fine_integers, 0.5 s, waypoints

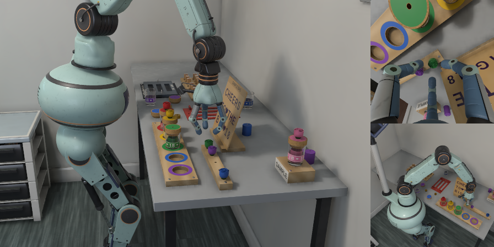R 313 -392 89, 0 0 -100, 90 44 0, 42, tips 0 -29 146, 25 15 146, -25 14 147. Base. Camera 41 -1601 594, 15 92 -37, 99 -16 1
31272,-39207,8864,-16587,-26662,40,4183,0,-2897,14628,2524,1464,14637,-2475,1433,14656,0,0,0

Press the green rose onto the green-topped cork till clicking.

31920,-39381,8163,-16990,-26470,-48,4308,0,-2920,14629,2579,1499,14651,-2536,1455,14671,-18,-10,1
